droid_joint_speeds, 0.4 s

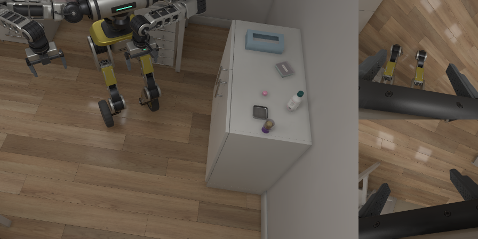R joints 27 106 -5 120 -66 102 -152, 286 -392 262, 0 0 -100, 0 100 0, 110. L joints 113 9 -90 85 112 -95 78, 401 -28 268, 0 0 -100, 0 -100 0, 110. Torso joints 371. Base. Camera 1241 -323 1289, -44 27 -86, 42 90 7

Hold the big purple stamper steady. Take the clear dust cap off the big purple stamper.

[0.02, 0.00, -0.02, 0.00, 0.00, 0.00, 0.00, 0.00, 0.00, 0.00, 0.00, 0.01, 0.00, 0.00, 0.01, 0.00, 0.000, 0.247, 0.000, 0.000]
